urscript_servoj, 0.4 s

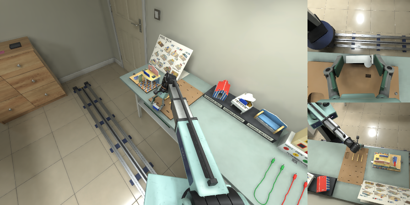R joints -13 84 126 126 -153 106 -128, 636 237 27, -45 35 -82, 61 80 0, 76. Torso joints 618. Base. Camera 31 180 789, 64 8 -77, 13 -99 0
servoj([-0.2244, 1.4579, 0.126, 0.126, -2.6643, 1.8439, -2.2276])
rq_move(54)
set_torso([0.618])
set_base([0.000, 0.000, 0.0000])

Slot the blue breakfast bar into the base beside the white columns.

rq_move(160)
set_base([0.000, 0.000, -0.0001])
